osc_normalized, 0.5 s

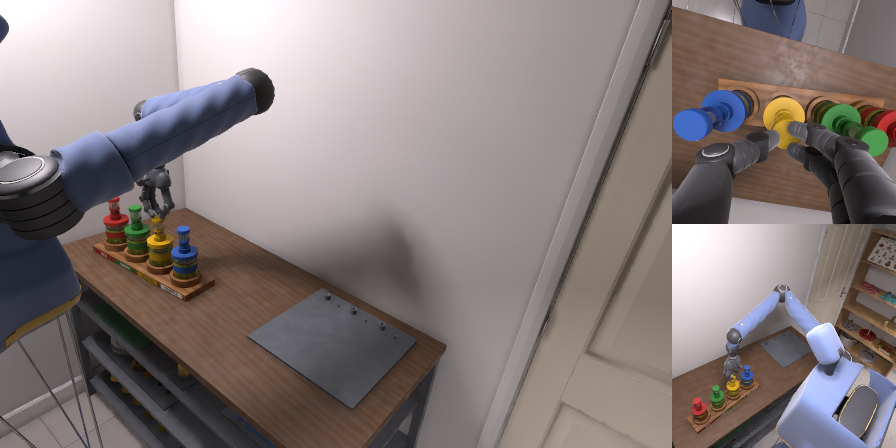R 618 83 261, 0 4 -100, 1 100 4, 9, tips 0 -17 176, 15 14 176, -15 15 176. Base. Camera -346 -1066 951, 82 38 -44, 46 -88 10

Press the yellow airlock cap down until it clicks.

[0.004, 0.001, -0.057, 0.000, 0.000, 0.000, 1.00, 0.000, 0.026, -0.012, 0.000, -0.021, -0.009, 0.000, -0.022, -0.008, 0.000, 0.000, 0.000]
